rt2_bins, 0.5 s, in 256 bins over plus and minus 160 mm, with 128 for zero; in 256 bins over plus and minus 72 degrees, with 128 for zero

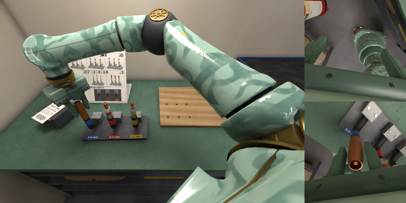R 563 -51 170, -2 -1 -100, 26 -96 0, 37. L 383 290 298, 0 0 -100, 0 -100 0, 110. Base. Head -40 44. Camera 156 -53 512, 55 -46 -69, -64 -77 0

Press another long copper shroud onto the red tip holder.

0 128 127 162 128 128 128 170 128 128 128 128 128 128 0 128 128 128 128 128
